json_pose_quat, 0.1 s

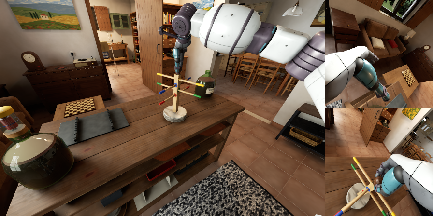R 833 -433 341, 0 1 -100, 78 -63 -1, 25, tips 22 35 153, 34 80 154, 9 82 154. L 649 532 359, 78 -36 -51, -23 -92 31, 119, tips 21 14 152, 30 -130 154, 6 -130 154. Base. Camera 244 -40 523, 75 -37 -55, -44 -90 0
{"right": {"position": [0.833, -0.433, 0.341], "rotation": [0.006, -0.902, -0.433, -0.002], "gripper": 0.025, "thumb": [0.022, 0.035, 0.153], "index": [0.034, 0.080, 0.154], "middle": [0.009, 0.082, 0.154]}, "left": {"position": [0.649, 0.532, 0.359], "rotation": [0.195, 0.868, -0.027, 0.456], "gripper": 0.119, "thumb": [0.021, 0.014, 0.152], "index": [0.030, -0.130, 0.154], "middle": [0.006, -0.130, 0.154]}, "base": [0.000, 0.000, 0.000]}

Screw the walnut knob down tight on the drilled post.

{"right": {"position": [0.835, -0.434, 0.340], "rotation": [0.001, -0.975, -0.221, 0.004], "gripper": 0.011, "thumb": [0.025, 0.065, 0.142], "index": [0.031, 0.065, 0.149], "middle": [0.008, 0.067, 0.148]}, "left": {"position": [0.649, 0.533, 0.359], "rotation": [0.195, 0.868, -0.028, 0.456]}}
